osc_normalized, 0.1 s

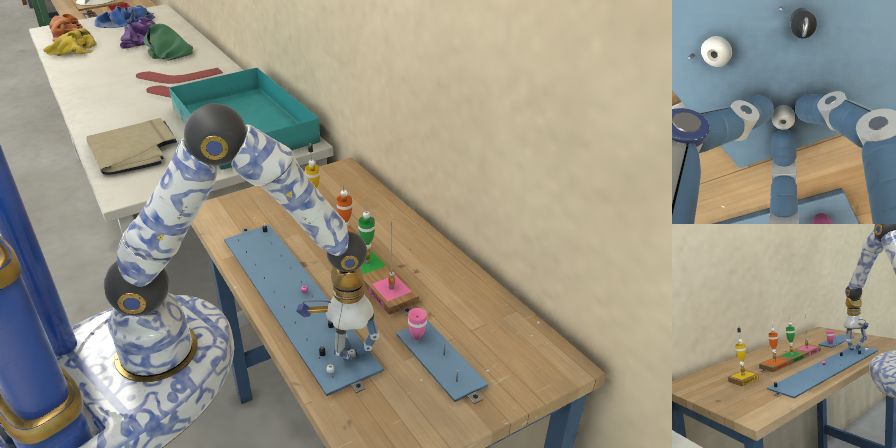R 359 -239 26, 0 0 -100, 96 30 0, 19, tips 0 -17 147, 15 9 147, -15 9 147. Base. Camera -287 -910 979, 56 60 -57, 71 -71 -5

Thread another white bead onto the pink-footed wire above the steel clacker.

[0.001, 0.000, -0.007, 0.000, 0.000, 0.000, 1.00, 0.000, 0.009, 0.000, -0.010, -0.003, 0.000, 0.008, -0.005, 0.000, 0.000, 0.000, 0.000]
